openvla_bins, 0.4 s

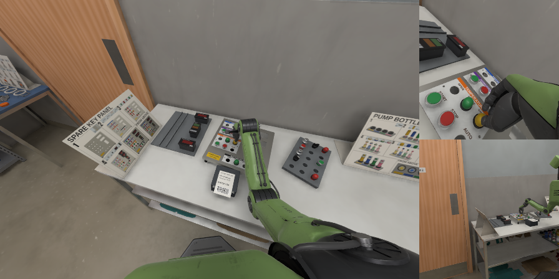R 149 -6 789, 0 64 76, 6 -76 64, 6, tips 16 36 125, 24 59 125, 6 57 126, -10 40 66. Base. Camera 701, 0 -65 -76

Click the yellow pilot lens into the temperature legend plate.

128 134 135 128 128 128 0 128 131 128 128 124 128 128 124 128 128 128 128 128 128 128
